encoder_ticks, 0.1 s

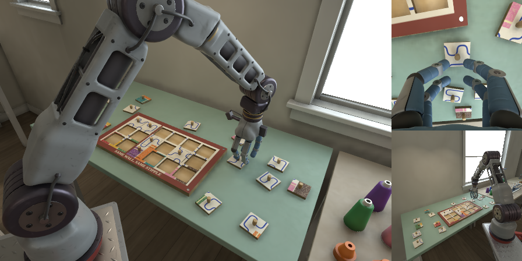R joints 82 33 100 0 47 -19, 383 -560 50, 0 1 -100, 45 -89 -1, 24, tips 18 -20 147, 18 20 147, -18 20 147, -18 -20 147. Torso joints 334. Base. Camera -123 -160 604, 74 -32 -59, -39 -92 1
2984,2424,3186,2051,2587,1827,24,18,-20,147,18,20,147,-18,20,147,-18,-20,147,334,0,0,2048

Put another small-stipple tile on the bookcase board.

2983,2423,3189,2049,2581,1830,24,18,-20,147,18,19,147,-18,20,147,-18,-20,147,334,0,0,2048
